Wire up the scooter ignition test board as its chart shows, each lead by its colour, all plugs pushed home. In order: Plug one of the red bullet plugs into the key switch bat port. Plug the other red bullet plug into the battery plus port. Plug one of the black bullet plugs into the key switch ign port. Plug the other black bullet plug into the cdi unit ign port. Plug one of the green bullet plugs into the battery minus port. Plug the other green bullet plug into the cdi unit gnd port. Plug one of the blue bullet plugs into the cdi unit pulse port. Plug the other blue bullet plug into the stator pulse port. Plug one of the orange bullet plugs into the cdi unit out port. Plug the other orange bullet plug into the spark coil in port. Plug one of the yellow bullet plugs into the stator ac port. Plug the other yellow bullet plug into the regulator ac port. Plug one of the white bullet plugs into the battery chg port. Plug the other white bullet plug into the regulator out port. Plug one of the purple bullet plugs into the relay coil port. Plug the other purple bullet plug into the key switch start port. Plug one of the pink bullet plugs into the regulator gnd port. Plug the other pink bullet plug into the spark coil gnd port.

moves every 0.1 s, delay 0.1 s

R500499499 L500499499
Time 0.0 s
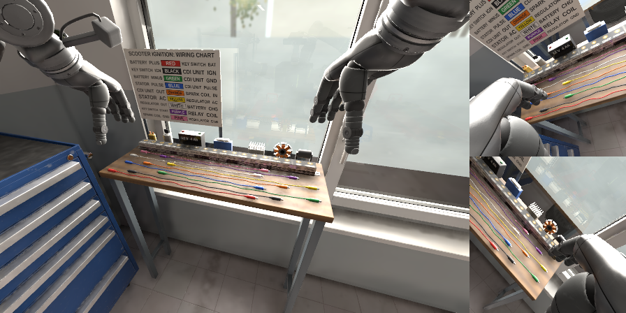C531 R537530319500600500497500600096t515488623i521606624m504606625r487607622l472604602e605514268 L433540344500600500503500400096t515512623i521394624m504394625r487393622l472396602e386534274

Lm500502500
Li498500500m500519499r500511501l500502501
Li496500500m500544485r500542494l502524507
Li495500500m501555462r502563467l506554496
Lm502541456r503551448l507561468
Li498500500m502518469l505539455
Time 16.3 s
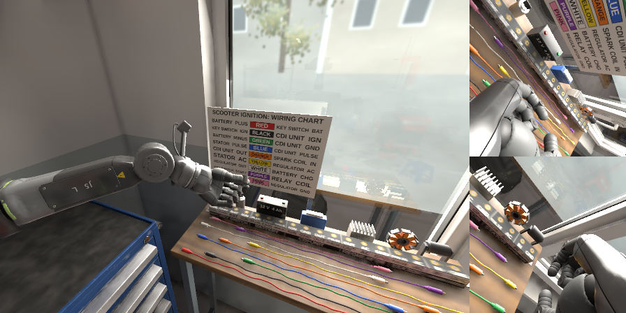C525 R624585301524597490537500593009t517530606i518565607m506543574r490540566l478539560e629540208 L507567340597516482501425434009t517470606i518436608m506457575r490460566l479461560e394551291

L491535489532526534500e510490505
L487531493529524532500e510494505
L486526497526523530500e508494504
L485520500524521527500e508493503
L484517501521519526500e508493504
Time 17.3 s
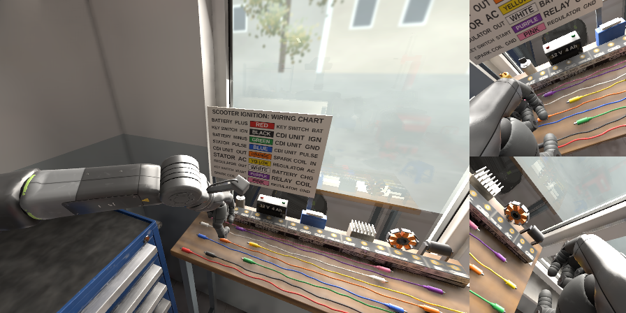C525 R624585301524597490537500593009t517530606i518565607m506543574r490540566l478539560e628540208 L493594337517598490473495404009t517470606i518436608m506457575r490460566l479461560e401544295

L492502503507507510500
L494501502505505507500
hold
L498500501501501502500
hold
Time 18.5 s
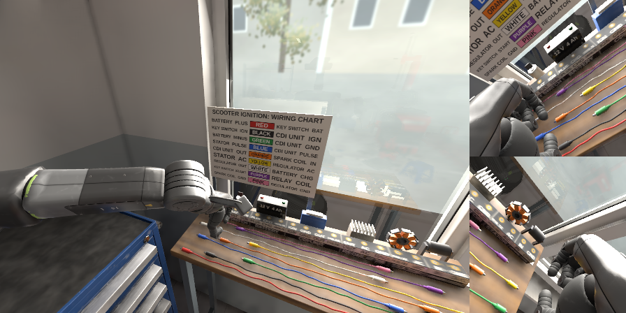C525 R624586301523597490538500593009t517530606i518565607m506543574r490540566l478539560e629541208 L489595339500600500462500407009t517470606i518436608m506457575r490460566l479461560e403542295

R491517502499502505500e506518506
R487519504499502506500e506519511
R483522505498501507500e507522512
R480523507498500507500e507525515
R476523509498500506500e506523521
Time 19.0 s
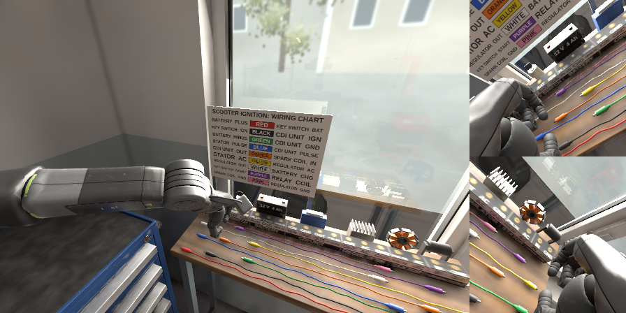C525 R617596302512599488540506592009t517530606i518565607m506543574r490540566l478539560e632552213 L489595339500600500462500407009t517470606i518436608m506457575r490460566l479461560e403542295

R472522511498500505500e506521524
R470520512498499504500e505519527
R468517513498498503500e504516532
R468513513498497501500e503510533
R468510512498497499500e500505535
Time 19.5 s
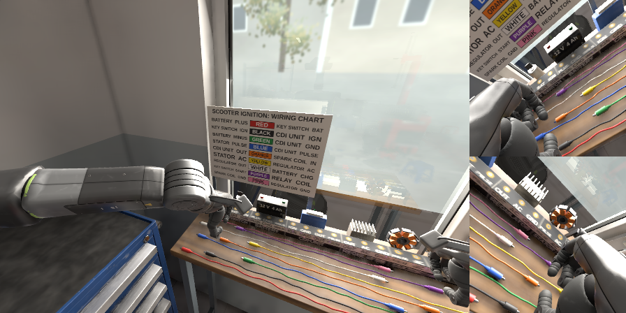C525 R605606307505599485538512592009t517530606i518565607m506543574r490540566l478539560e634560224 L489595339500600500462500407009t517470606i518436608m506457575r490460566l479461560e403542295

R471507511498497496500e498502535
R475504510499497494500e497499535
R479500509500497493500
R484498507500498492500
R489495505500499490500
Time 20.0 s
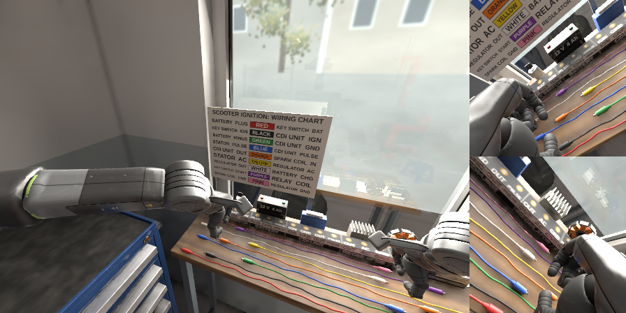C525 R592610313513598483534512593009t517530606i518565607m506543574r490540566l478539560e633562242 L489596339500600500462500407009t517470606i518436608m506457575r490460566l479461560e403542295

R493493505501500489500
R497491504502500489500e496491519
R500490503503500490500
R503488502503501490500
R504490501502502491500
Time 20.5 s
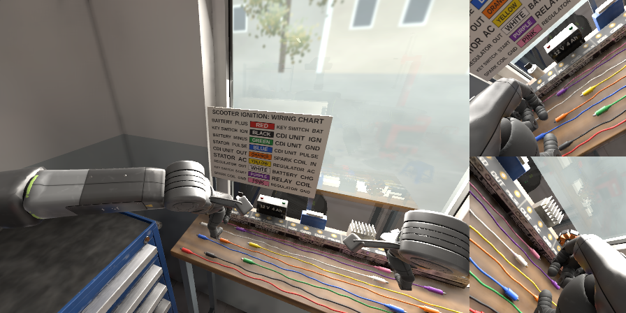C525 R590606316530594485534504594009t517530606i518565607m506543574r490540566l478539560e631559252 L489596339500600500462500407009t517470606i518436608m506457575r490460566l479461560e403542295

R504491501502502493500
R503493500502501495500
R502495499501501496500
Re492441499
R499498499500500499500
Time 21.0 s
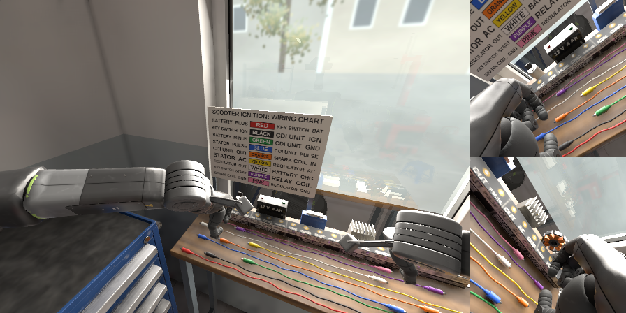C525 R593603316540591487537497593009t517530606i518565607m506543574r490540566l478539560e630559255 L489595339500600500462500407009t517470606i518436608m506457575r490460566l479461560e403542295

hold
hold
hold
R500503495 L495504501501500501500
R498507493 L488510505502500503500
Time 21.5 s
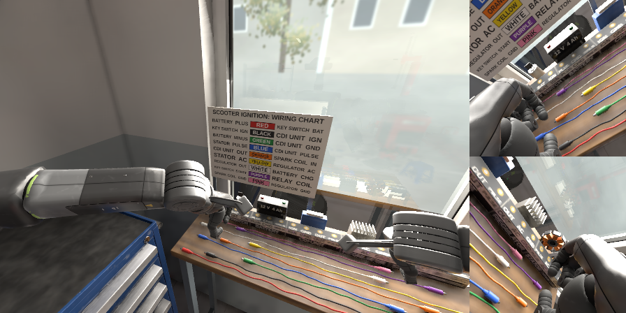C525 R593603316540591487537497593009t517530606i518565607m506543574r490540566l478539560e628544255 L489596339500600500462500407009t517470606i518436608m506457575r490460566l479461560e403543295

R495513488e501509500 L478518510503500506500
R493518484e503515500 L471525513504500508500
R493522481500500499500e503519501 L466530515505499510500
R494524480e501518502 L465531516506499511500
R494526482e500517504 L465534516506500512500
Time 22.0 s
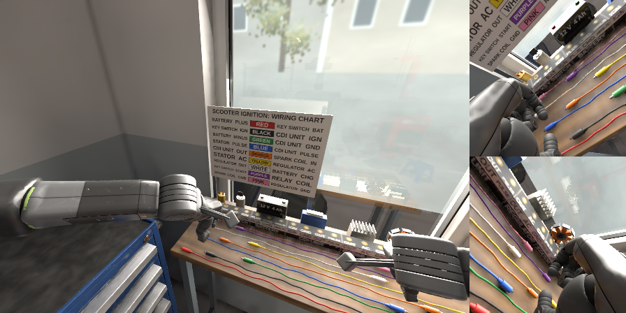C525 R591610310541590487537497593009t517530606i518565607m506543574r490540566l478539560e629549255 L478605344489599506463501407009t517470606i518436608m506457575r490460566l479461560e399546294

R494527485e500517506 L466535515506500513500
R495527487500501499500e499514509 L469535514507500513500
R496527489 L473535512507499514500
R497521492 L479528509506499511500
R497513495 L486517506504500508500
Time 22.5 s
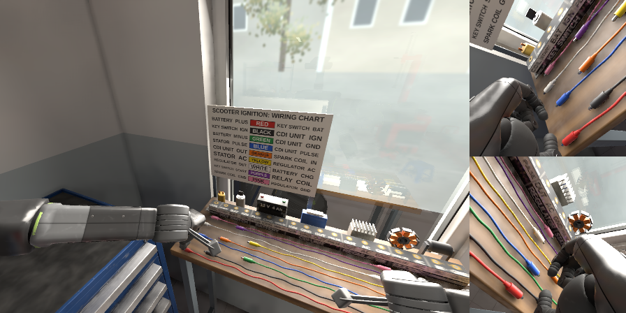C525 R589623303542590487538496592009t517530606i518565607m506543574r490540566l478539560e629555258 L462622352467593515463502407009t517470606i518436608m506457575r490460566l479461560e397553294

R498506496 L493509502502500504500
hold
hold
hold
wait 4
R499507499 L500502499
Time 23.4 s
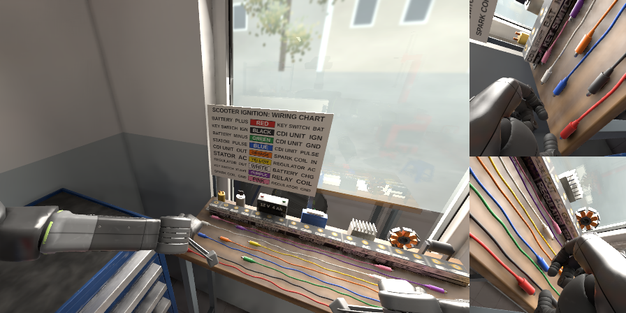C526 R588627301542590487538496593009t517530606i518565607m506543574r490540566l478539560e628556259 L458627354461590519463503407009t517470606i518436608m506457575r490460566l479461560e398555295

R498515500499499500500e497511505 L500505499
R498518500e498512505 L500511499501499500500
R499516499e498507505 L500514499
R499512498 L500516498
R498508498 L500513498t500497500i500503500
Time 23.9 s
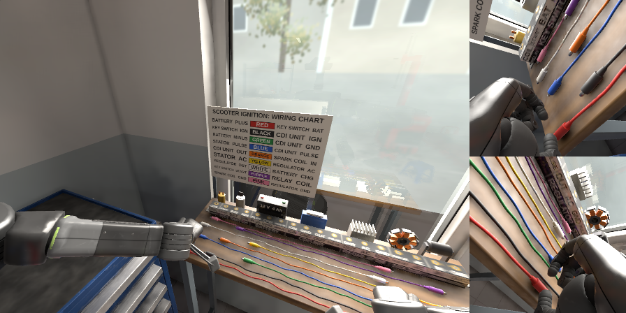C525 R588634302542590486537497593009t517530606i518565607m506543574r490540566l478539560e627561262 L458632354460590519464504407009t517470606i518436608m506457575r490460566l479461560e400558296

R497504495 L499511499t500495500i500505500
R497502493 L499510499
R497501493 L499508499i501505500
R498502495t500502500i500498500 L500505499i501505500
R499503498t500505500i500496500 Lt500499500i501505500
